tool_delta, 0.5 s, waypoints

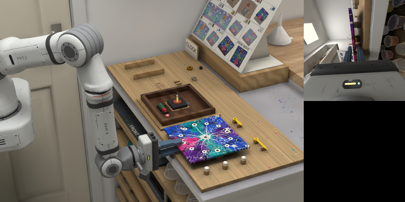R 60 911 1279, 93 0 37, 0 100 0, 16. Base. Camera 952, -1 51 86, 100 2 0

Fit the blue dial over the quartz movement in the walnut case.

R500499500500500500484
